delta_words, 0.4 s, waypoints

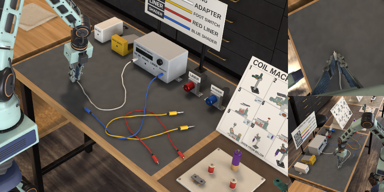R -230 1153 1569, -15 96 22, 82 0 57, 11. Base. Camera 1175, 3 62 78, 100 -5 0

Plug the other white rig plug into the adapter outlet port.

R up 56 away 46 cw 12 close 10
